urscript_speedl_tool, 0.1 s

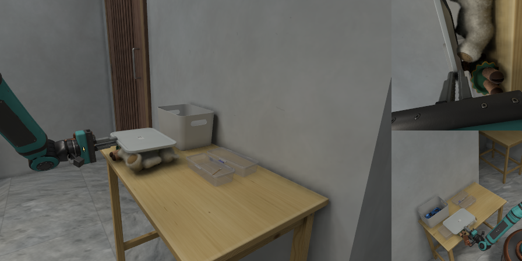R -299 286 837, 85 -4 53, 4 100 1, 8. Base. Camera 370, 0 28 96, 100 -1 0

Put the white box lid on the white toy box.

speedl(in_tool([-0.002, -0.206, 0.019, 0.00, 0.00, 0.00]), a=5)
rq_move(255)
set_base([0.000, 0.000, 0.00])
